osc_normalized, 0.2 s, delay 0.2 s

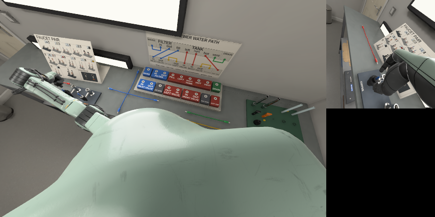R 708 485 1029, 0 0 -100, 98 18 0, 27, tips 19 24 149, 20 88 150, 8 53 89, -13 48 80. Base. Camera 86 -20 1641, 38 -14 -91, -34 -94 0

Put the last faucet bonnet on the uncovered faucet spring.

[-0.010, -0.020, 0.081, 0.007, -0.061, 0.000, 0.50, -0.001, -0.011, 0.000, 0.001, 0.011, 0.000, 0.000, 0.000, 0.000, 0.000, 0.000, 0.000, 0.000, 0.000, 0.000]
